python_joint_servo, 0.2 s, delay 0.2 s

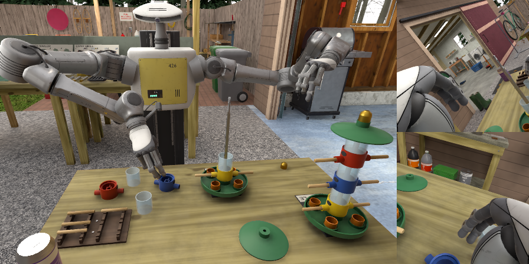R joints 92 57 -111 135 23 -57 138, 557 -51 86, 3 38 -92, 100 -7 1, 64, tips 12 11 134, 25 91 135, 7 91 135, -11 43 71. L joints 14 78 22 106 123 -69 -30, 552 433 313, 30 -40 -87, -51 70 -50, 66, tips 12 -10 134, 25 -92 136, 7 -92 135, -11 -44 72. Torso joints 574. Base. Camera 1238 -66 513, -89 19 -41, 20 98 1
right.servo_j([1.608, 0.993, -1.943, 2.349, 0.403, -0.996, 2.411])
right.gripper.move(0.064)
right.move_thumb(0.012, 0.011, 0.134)
right.move_index(0.025, 0.091, 0.135)
right.move_middle(0.007, 0.091, 0.135)
right.move_ring(-0.011, 0.043, 0.071)
left.servo_j([0.251, 1.363, 0.382, 1.851, 2.141, -1.197, -0.515])
left.gripper.move(0.066)
left.move_thumb(0.012, -0.010, 0.134)
left.move_index(0.025, -0.092, 0.136)
left.move_middle(0.007, -0.092, 0.135)
left.move_ring(-0.011, -0.044, 0.072)
torso.move(0.574)
base.move(0.000, 0.000, 0.000)

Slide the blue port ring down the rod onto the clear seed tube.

right.servo_j([1.563, 1.041, -1.931, 2.356, 0.350, -0.953, 2.420])
right.gripper.move(0.067)
right.move_thumb(0.011, 0.009, 0.134)
right.move_index(0.025, 0.093, 0.135)
right.move_middle(0.007, 0.092, 0.135)
right.move_ring(-0.011, 0.044, 0.070)
left.servo_j([0.253, 1.364, 0.380, 1.850, 2.141, -1.197, -0.515])
left.move_ring(-0.011, -0.044, 0.071)
